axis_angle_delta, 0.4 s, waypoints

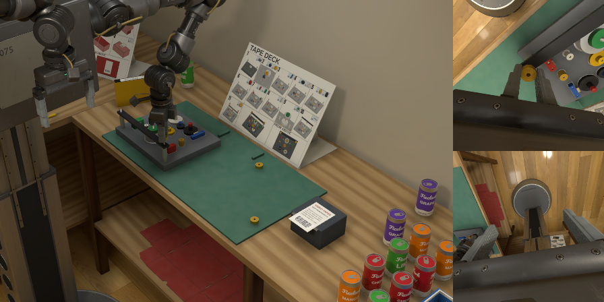R 315 -30 534, 0 0 -100, 0 -100 0, 110. L 67 430 136, -1 0 -100, -57 82 0, 23. Base. Camera 1506 -687 1335, -59 57 -57, 70 72 0

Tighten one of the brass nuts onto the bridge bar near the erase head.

right position: 0.0 0.0 0.0
left position: 0.0 0.0 -0.9; gripper: 0.0
base: 0.0 0.0 0.0
